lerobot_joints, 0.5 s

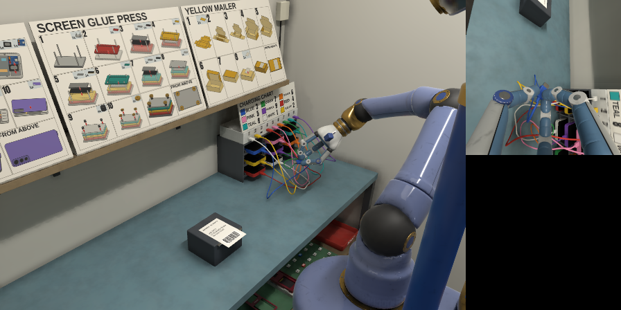R joints 100 49 63 95 7 60 -35, 444 -283 174, 52 54 -66, 85 -39 36, 7, tips 0 -15 146, 5 3 141, -9 10 145. Torso joints 461. Base. Camera -129 725 759, 59 -67 -45, -75 -66 0
{"j1.pos": 99.9, "j2.pos": 48.9, "j3.pos": 62.7, "j4.pos": 95.4, "j5.pos": 7.4, "j6.pos": 60.0, "j7.pos": -35.1, "grip.pos": 5, "thumb_x.pos": 0.0, "thumb_y.pos": -15.5, "thumb_z.pos": 145.9, "index_x.pos": 5.2, "index_y.pos": 3.2, "index_z.pos": 141.1, "middle_x.pos": -8.9, "middle_y.pos": 10.1, "middle_z.pos": 145.4, "t1.pos": 460.7, "forward.pos": 0.0, "left.pos": 0.0, "turn_left.pos": 0.0}

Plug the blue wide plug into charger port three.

{"j1.pos": 96.5, "j2.pos": 38.6, "j3.pos": 58.4, "j4.pos": 96.7, "j5.pos": 17.2, "j6.pos": 38.0, "j7.pos": -15.0, "grip.pos": 0, "thumb_x.pos": 0.0, "thumb_y.pos": -8.7, "thumb_z.pos": 142.9, "index_x.pos": 5.3, "index_y.pos": 3.4, "index_z.pos": 141.3, "middle_x.pos": -3.8, "middle_y.pos": -0.9, "middle_z.pos": 141.2, "t1.pos": 460.7, "forward.pos": 0.0, "left.pos": 0.0, "turn_left.pos": 0.0}
